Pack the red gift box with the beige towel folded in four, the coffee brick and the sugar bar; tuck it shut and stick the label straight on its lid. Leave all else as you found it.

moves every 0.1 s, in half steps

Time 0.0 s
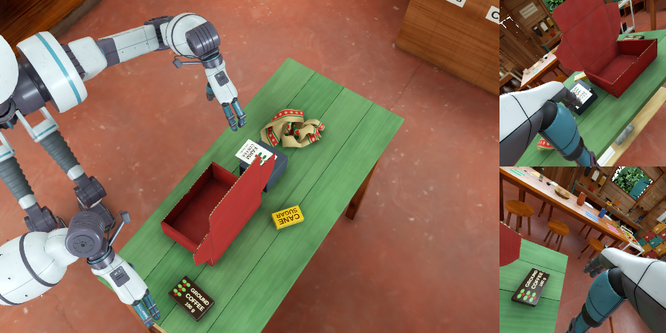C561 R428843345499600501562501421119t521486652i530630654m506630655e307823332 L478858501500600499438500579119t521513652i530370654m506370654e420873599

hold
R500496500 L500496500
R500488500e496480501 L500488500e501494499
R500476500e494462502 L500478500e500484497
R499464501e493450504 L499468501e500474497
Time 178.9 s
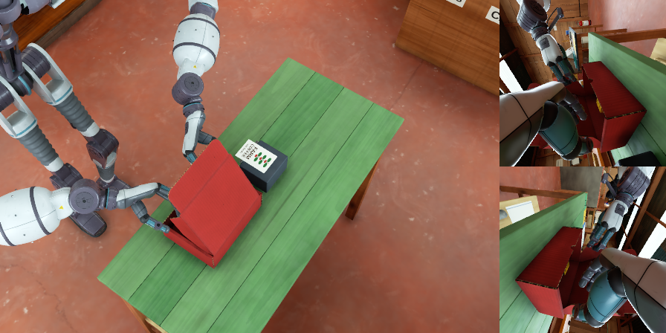C561 R444859405572544446563492577038t522527653i529585654m505586654e281829379 L476857450574544449553509585043t521475653i530411655m506411655e459813612

Lt500511500i500488500m500489500
Rm501500500 Lt500510500i500489500m500489500
hold
Lt500503500
hold
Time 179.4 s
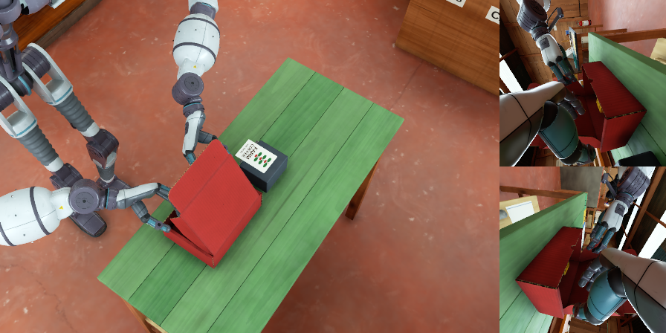C561 R444859405572544446563492577036t522530653i530586655m506586654e281829379 L476858450574544449553509585070t521487653i530397654m506397655e459813612

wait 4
R494496502 L496496504e501492501
R487492506 L490492509e501488507
R478484511 L482484516
R471480515 L475480522
R464476508 L478476530
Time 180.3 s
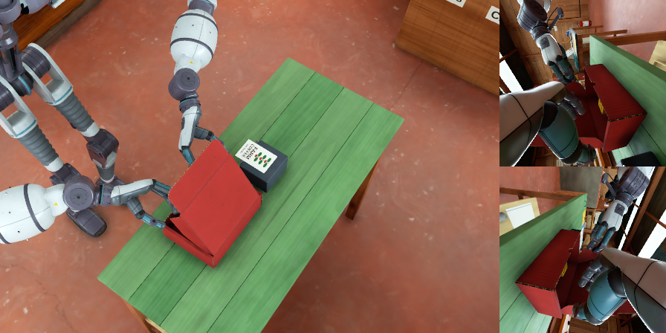C561 R439856407572544446563492577036t522530653i530586655m506586654e278828379 L472854453574544449553509585070t521487653i530397654m506397655e459811615

R460478498 L489480539
R454484472 L511484555
R448490444 L537488572
R453486453496494504500 L558494566501494507500
R468476485487486509500 L572496548502486517500
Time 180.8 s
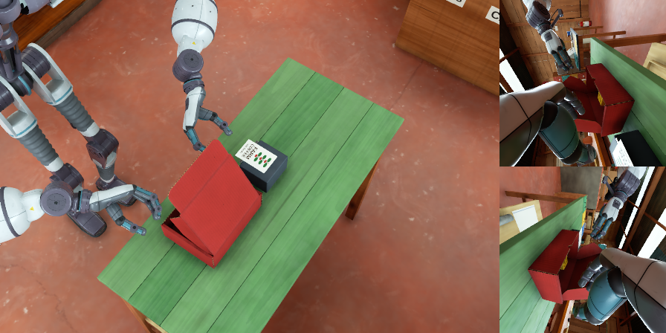C561 R427852400573544447562493579036t522530653i530586655m506586654e264815375 L478851469574546451551509585070t521487653i530397654m506396655e455801629

R490466525479478513500e514430464 L588498524503478527500
R508460560475472517500e540456470 L599502503503470537500
R513454579472468519500e555482478 L599502485504466541500
R516450585470466521500e569486479 L592500472504466541500
R515452583470464521500e582480475 L572502466504464544500
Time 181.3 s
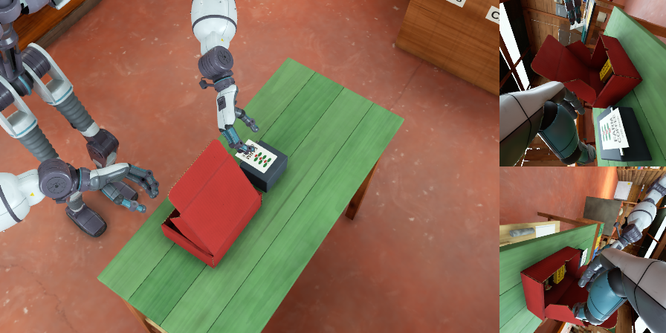C561 R427840415579543456539521590036t522530653i530586655m506586654e274804368 L502852469565570471522519596070t521487653i530397654m506396655e462794621

R518452578470466521500e592474475 L550498463504464544500
R518458569470466521500 L533502465504464544500
R522458561470466521500 L529498466504464544500e529496437
R525464550469464522500 L526502466504464544500e527498434
R529468539467462523500 L526502463504464544500e524502431
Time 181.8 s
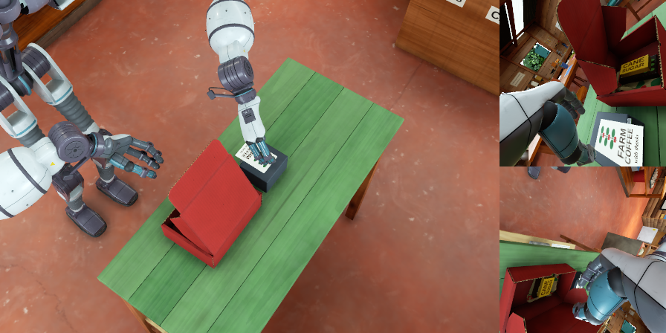C561 R433829433583547470503551586036t522530653i530586655m506586654e299796363 L511853461535593492482515597070t521487653i530397654m506396655e470794604

R532474528465460523500 L525502459504464544500e523504429
R534480518463460525500 L522506459504464544500e520506426
R535480509463460525500 L521504457503464543500e517506426
R537482505465460523500 L521502457503464543500
R537488502466462525500 L517508459504464544500
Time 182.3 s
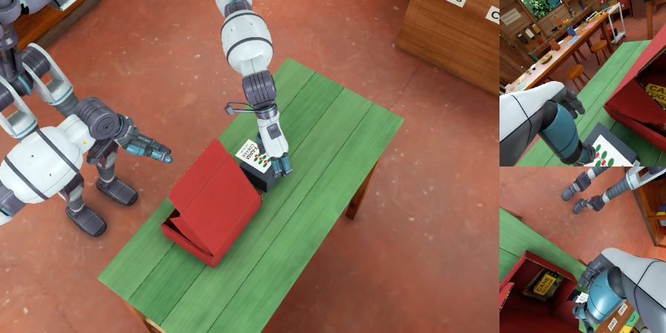C561 R441824438581556484462572558036t522530653i530586655m506586654e326784363 L515855450494600501448495585070t521487653i530397654m506396655e475795583

R535486501467466523500 L515506460503464543500
R525490502476476516500 L512508460503464543500
L509508462504464544500
L505506463506464543500
R499498499 L501506462504464541500
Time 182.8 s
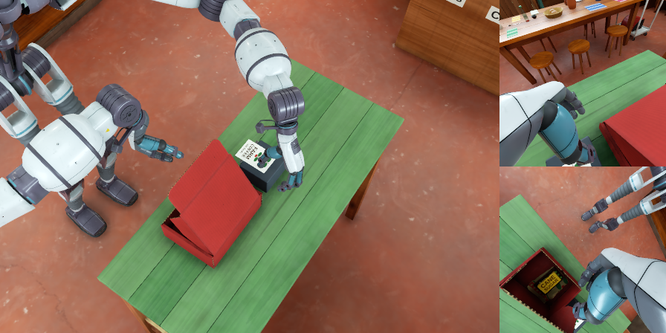C561 R446823438577563489445574538036t522530653i530586655m506586654e338778366 L516856439452588496431465563070t521487653i530397654m506396655e476798564

L490510450503466540500e494506433
L477514432503468537500e492508424
L462512424502470536500e486514427
L445514426503470537500e484522439
L436510431503470537500e483522451
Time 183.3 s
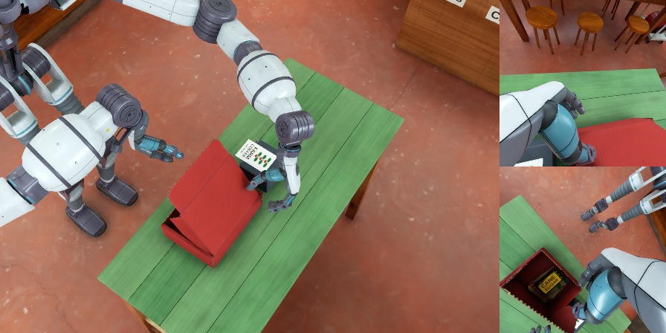C561 R446822438577563489445574538036t522530653i530586655m506586654e339778366 L507858421426565480434437541070t521487653i530397654m506396655e473801545

L432514435505470536500e481526458
L455506455503478524500
L483504481
L497502497499498501500
hold
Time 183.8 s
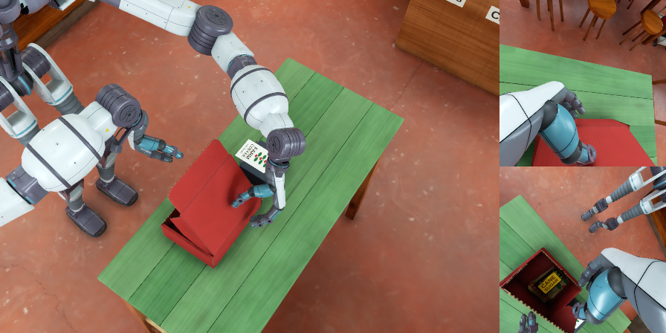C561 R446822438577563489445574538036t522530653i530586655m506586654e338778366 L497859411419551470441424529070t521487653i530397654m506396655e470806538

hold
R510490494502500506500
R524476482508500512500 L500500500
R535466477510500515500
R537468478512500516500
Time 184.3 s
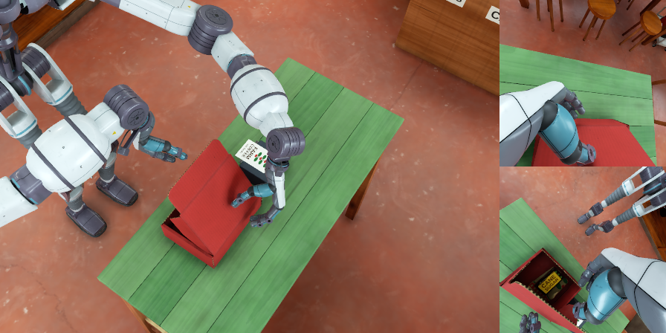C561 R450818435572569492440568542036t522530653i530586655m506586654e342775367 L497859411419551470441425530070t521487653i530397654m506396655e470806539

R535468477510502518500
R534466475510502518500
R524474484508500512500
R510490494
hold
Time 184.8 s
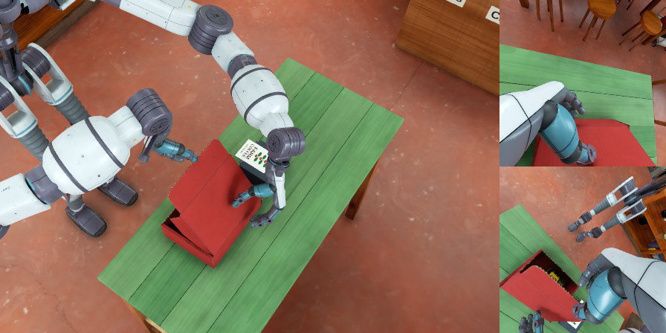C561 R457812431563578498432557547036t522530653i530586655m506586654e349772369 L497860411419551470441425530070t521487653i530397654m506396655e470806539

hold
R510518494t500501500i500498500
R521536487t500505500i500495500m500496500
R524544484i500494500e505516503
R522538483t500505500i500494500m500495500e504510502
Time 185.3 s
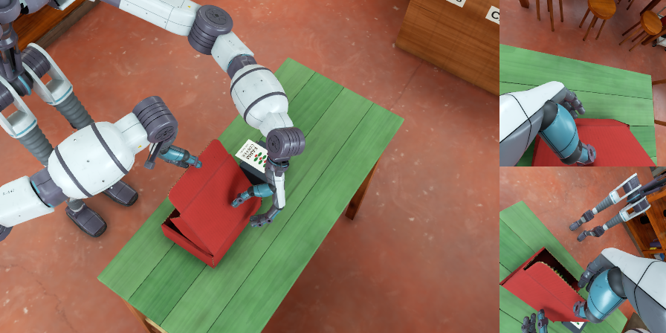C561 R460818428563577497432557547029t522533653i530581655m506583654e350775370 L497860411419551470441425530070t521487653i530397654m506396655e470806539

R515522490t500504500i500493500m500495500
Rt500504500i500494500m500495500
Rt500504500i500493500m500495500
Rt499505500i500493499m500495500
Rt499505500i500493499m500495500
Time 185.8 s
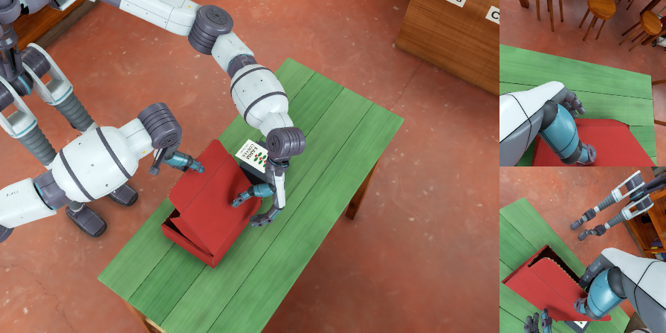C561 R462821427564577497433557547014t522539653i530571655m506576654e351775370 L497859411419551470441425530070t521487653i530397654m506396655e470806539

Rt500505500i500494500m500495500
Rt500505500i500496500m500495500
R497502503499500496500t500505500i500497500m500495500
R482518510488500481500t500505500m500495500
R469536519475502466500t500500499m500495500
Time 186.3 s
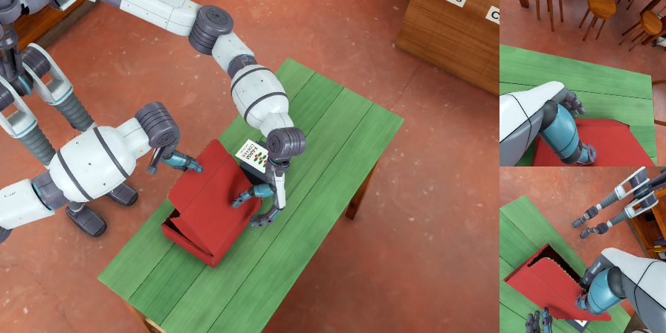C561 R461822428568573494436563545002t521545654i530566655m506568654e348776369 L497859411419551470441425530070t521487653i530397654m506396655e470806539

R460546527469500456500t501507497i499495498m500499499
R460548527469500453500t503519493i499488495m500497497
R462546526469500453500t504531488i499482492m500494496
R466544525469500453500t504532487i499480491m500493496
R475538520467498454500m500494497
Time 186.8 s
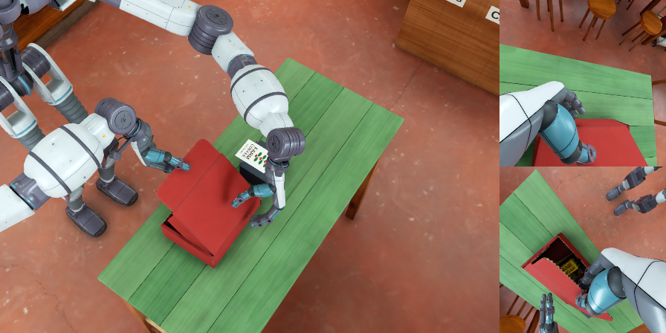C561 R452833433591535477470593521000t522547653i531565655m506564652e335787366 L497859411419551470441425530070t521487653i530397654m506396655e470806539

R484530512467498454500i498479490
R490526506469500453500
R491526505469500453500
R494526505470500457500
R496524504473500460500
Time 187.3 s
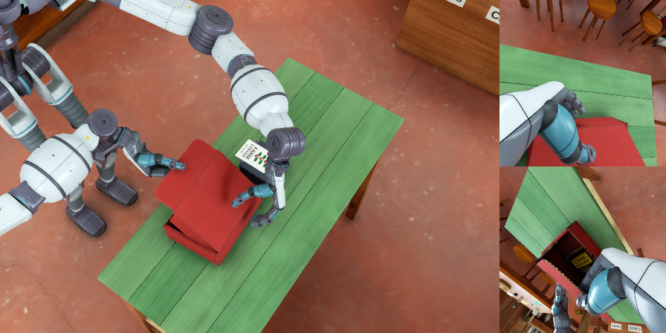C561 R450839435596490475509599493000t520547653i526566655m506564652e328805369 L497859411419551470441425530070t521487653i530397654m506396655e470806539

R497524503475500463500e483554520
R499526501477500465500e486550520
R500526500478500466500e487548522
R500526497479500468500
R503524497479500470500
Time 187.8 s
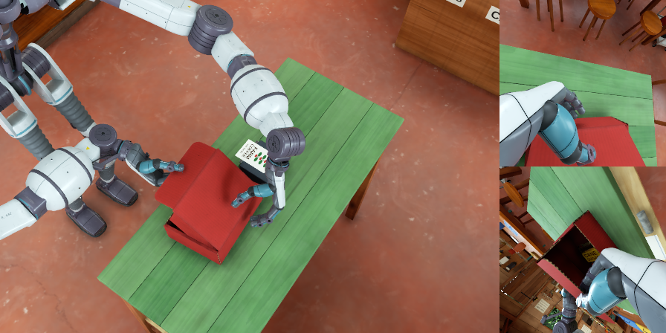C561 R449843436588457480538589474000t520547653i526566655m506564652e325818374 L497859411419551470441425530070t521487653i530397654m506396655e470806539

R504524496481502472500
R504524496481502472500i503477490m501496498
R504522496482500473500
R503514497487500482500
R501508499492500491500
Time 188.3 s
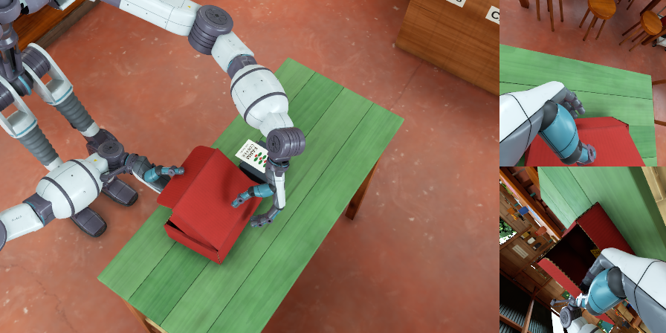C561 R450847435576436488556574461000t520547653i526566655m506564652e325826379 L497860411419551470441425530070t521487653i530397654m506396655e470806539

R500504497495500494500
R500504497496500496500e507500502
hold
hold
R500500500499500499500
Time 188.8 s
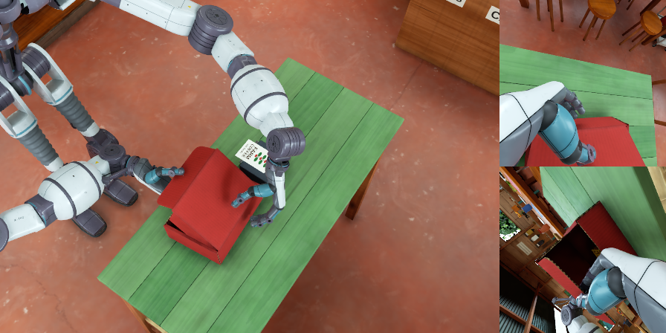C561 R450848435574434490558571460000t520547653i526566655m506564652e326826379 L497859411419551470441425530070t521487653i530397654m506396655e470806539

hold
R499500501500500500500t503525490i503480491m500497499
R496492501510500515500t501510497i501493497m500499499
R494480502522500534500t499500500i498500500m500501500
R493472504529500541500t497500500i494501500e496452471
R494474508530500543500t499500499i498501500m500501500e507446472
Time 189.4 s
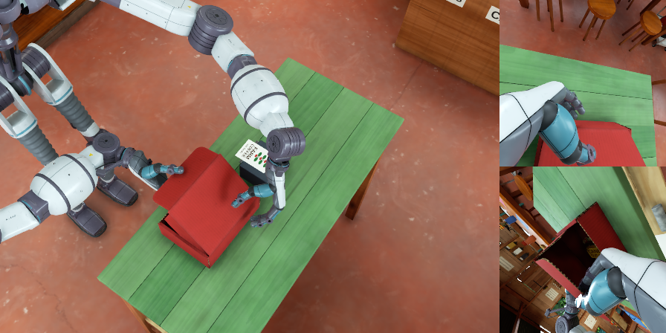C561 R449846435586453481541586471002t521544654i527567655m506565652e324821376 L497859411419551470441425530070t521487653i530397654m506396655e470806538

R497476505531500544500m500501500e512444474
R498476504531498544500t499499499i499503499m500503500e516440475
R500478503528498544500t500495500i499510500m500507501e521436476
R501476499528500544500t500491500i501512500m500512502e524432479
R501474499528502544500t501487500i502512501m500514502e527430482
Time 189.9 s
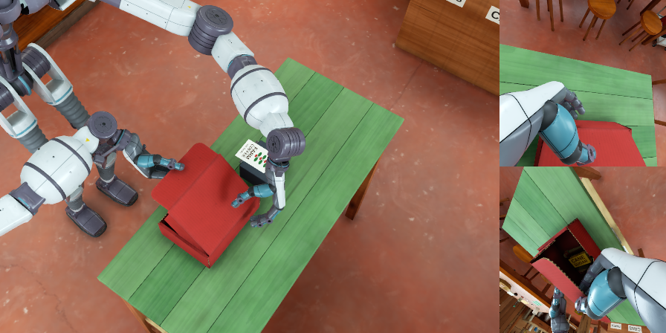C561 R449841436597497474502600498015t520539653i526575655m506572653e328805369 L497860411419551470441425530070t521487653i530397654m506396655e470806539

R503474500528502544500t501491500i503508500m500511501e532430485
R502476506527506546500t501496500
R502476509524512548500t500501500
R504474510520514549500t500502500
R502476511518516551500t500502500
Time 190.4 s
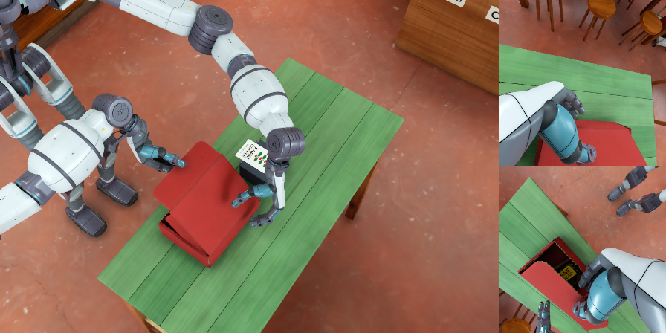C561 R448837438586543472463590522032t521531653i529583655m506583654e340789368 L497859411419551470441425530070t521487653i530397654m506396655e470806539

R502476511519516552500
R504476510519516552500
R504478507520516549500
R504480507520516549500
R504480507518516551500
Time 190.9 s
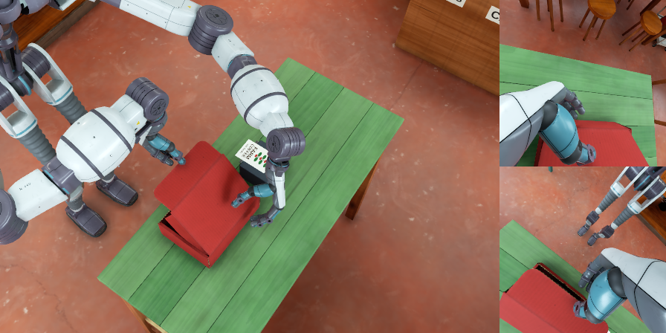C561 R446832441553581474432559544030t521532653i529583655m506583654e357782374 L497860411419551470441425530070t521487653i530397654m506396655e470806539

R505480509518514548500
R505488506511510530500
R503498500503506513500
R501502499500502503500
hold
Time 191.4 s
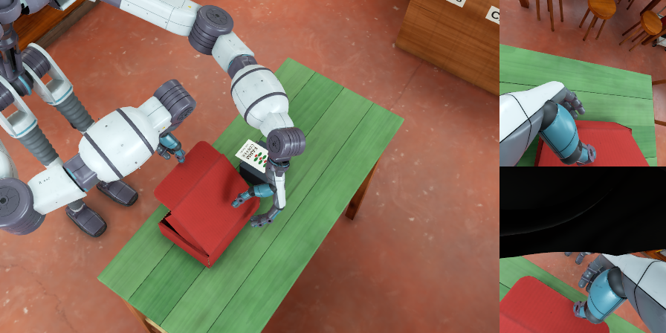C561 R446830442530593479424537553030t521532653i529583655m506583654e365781379 L497860411419551470441425530070t521487653i530397654m506396655e470806539

R500500500t500501500i501498500m500499500
R500498500500502500500t500505500i501495500m500496500 L490508504497502497500
R501496499501502501500 L477518507493506493500
R503494500503502503500t500504500i500496500m500496500 L473520508494506490500
R501492501503504503500t500502499m500499500 L477514507495504491500
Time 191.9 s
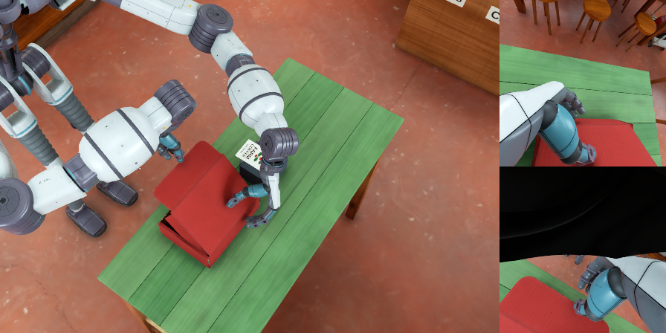C561 R446829442529593480424536554021t522537653i530579655m506579654e365781379 L493862412421554470439429534070t522488653i530397654m506396655e470808543

R501494499501504504500t501511497i499492498m500497499 L486510505496502496500
R503500497501502504500t500501500i500499500m499499500e504490502
R507512496505502506500t500505499i500496499m500498500e506482500
R510522494507500507500t499494502i500504501m500501501e506478500 Lt497497500
R504532496503500503500t499497501m500500501e500492500
